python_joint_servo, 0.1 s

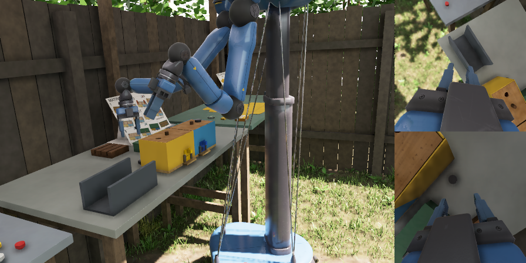R joints -22 37 60 12 -96 -90, 590 39 142, -7 19 -98, 92 39 1, 64. L joints 35 7 133 10 -109 -12, 452 436 303, 51 16 -85, 31 -95 0, 32. Torso joints 787. Base. Camera 342 1496 505, -4 -97 -25, -100 6 -6
right.servo_j([-0.378, 0.639, 1.048, 0.211, -1.680, -1.567])
right.gripper.move(0.064)
left.servo_j([0.613, 0.125, 2.315, 0.168, -1.896, -0.202])
left.gripper.move(0.032)
torso.move(0.787)
base.move(0.000, 0.000, 0.000)

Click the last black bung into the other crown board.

right.servo_j([-0.374, 0.630, 1.065, 0.213, -1.688, -1.568])
left.servo_j([0.607, 0.121, 2.327, 0.164, -1.901, -0.199])
base.move(0.001, 0.001, 0.000)
